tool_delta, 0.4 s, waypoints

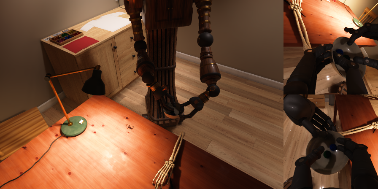R 133 844 828, 59 61 -53, -62 -7 -78, 34, tips 0 -27 145, 23 24 146, 0 26 147, -23 96 135. L 189 870 785, -80 50 -32, -53 -36 77, 0, tips 0 8 144, 23 -3 145, 0 -7 146, -23 -3 145. Camera 955, -4 66 75, 100 6 0

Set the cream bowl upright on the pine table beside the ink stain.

R520512477500502509501t500500500i500501500m500500500r500506494 L501501498500500500500t500479489i500511494m500516492r500513493
